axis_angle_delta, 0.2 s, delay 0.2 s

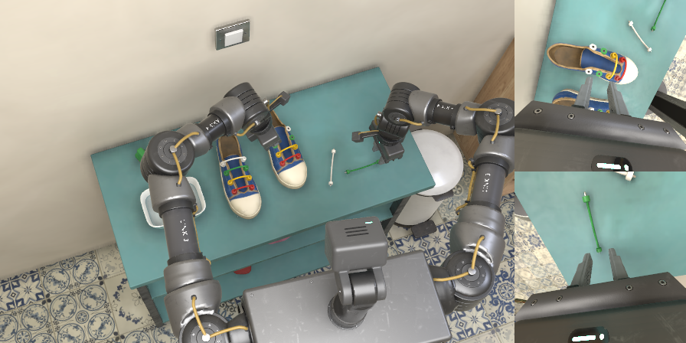R 528 -305 853, 0 0 -100, 99 12 0, 31. L 602 -11 948, 8 -30 -95, -97 -24 0, 28. Base. Camera -175 261 2674, 37 -11 -92, -23 -97 3

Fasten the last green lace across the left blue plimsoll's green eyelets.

right position: -0.2 -0.4 -2.0; rotation: 0.90 0.30 0.31 0.1; gripper: 2.5
left position: 0.0 0.0 0.0; rotation: 0.80 -0.59 0.10 0.1
base: 0.0 0.0 0.0
